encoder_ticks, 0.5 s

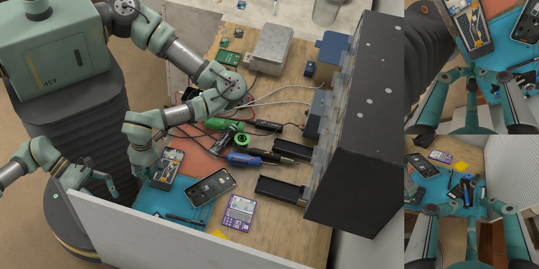R joints 78 31 -127 142 15 -94 -130, 411 -30 142, 71 50 -50, 49 -86 -15, 36, tips 0 -26 146, 23 13 147, -22 12 146. L joints 67 34 -87 131 108 -117 4, 342 117 94, 1 0 -100, 66 75 0, 6, tips 0 14 146, 10 -4 147, -8 -3 146. Torso joints 376. Base. Camera 1015 -79 1259, -50 29 -82, 48 87 1
2935,2401,609,3667,2219,977,564,36,0,-26,146,23,13,147,-22,12,146,2814,2434,1060,3538,3277,720,2088,6,0,14,146,10,-4,147,-8,-3,146,376,0,0,2048

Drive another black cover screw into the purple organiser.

2935,2401,608,3666,2219,979,564,36,0,-25,146,22,13,146,-22,12,146,2876,2430,981,3522,3244,815,2885,34,1,-19,123,-22,21,115,19,18,120,376,0,0,2048
